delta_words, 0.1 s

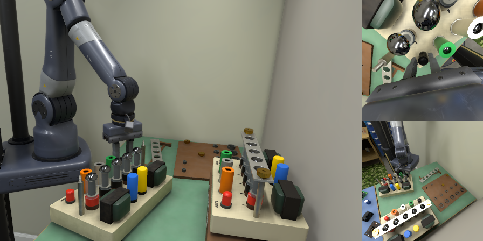R -157 374 775, 0 100 0, -77 0 -64, 32. Base. Camera 1255, 2 29 96, 100 -7 0

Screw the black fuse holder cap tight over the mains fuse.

R right 0 tipaway 0 close 3 B500500500
